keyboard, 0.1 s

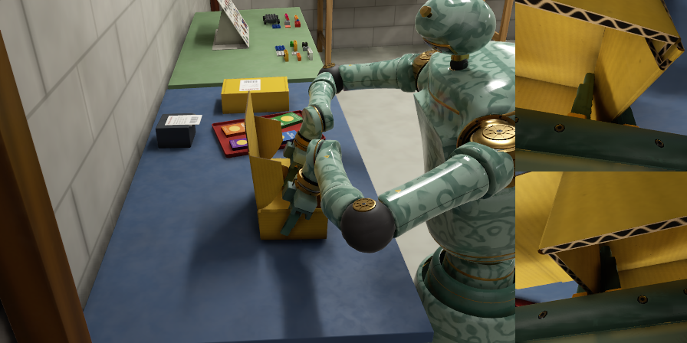R 48 750 1249, -40 92 1, -3 0 -100, 3. L 34 736 1016, -43 90 2, -3 1 -100, 18. Base. Camera 768, -2 50 87, 100 5 0

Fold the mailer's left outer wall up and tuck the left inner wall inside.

L> r1 s2 x10
